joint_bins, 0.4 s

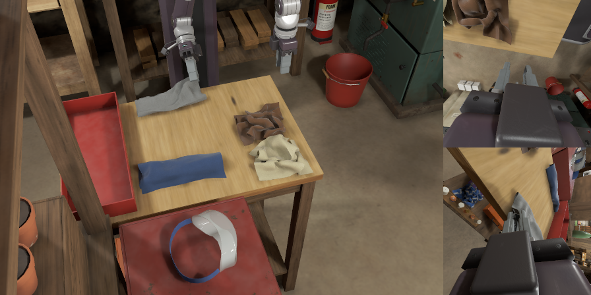R joints -36 46 75 77 31 -71 -64, 398 -82 842, 83 -1 -55, 53 -27 80, 12. L joints 1 59 0 86 1 34 -91, 538 192 940, 2 -1 -100, -100 0 -2, 31. Torso joints 810. Base. Camera 1674 -273 1874, -66 15 -74, 24 97 -3

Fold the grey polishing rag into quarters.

141 114 140 135 117 113 174 20 128 128 128 128 128 128 128 83 128 128 128 128
